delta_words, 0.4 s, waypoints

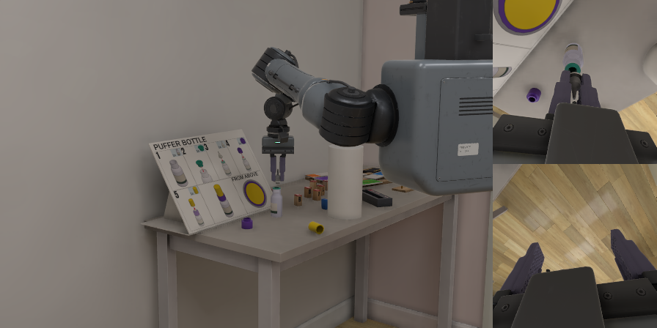R 694 149 2024, 0 100 0, 94 0 35, 94. L 94 385 1963, 0 100 0, 100 0 -6, 15. Base. Camera 510, 0 17 98, 100 0 0

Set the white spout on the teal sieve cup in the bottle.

R right 0 L left 2 down 3 away 2 ccw 1 close 2 B500500500
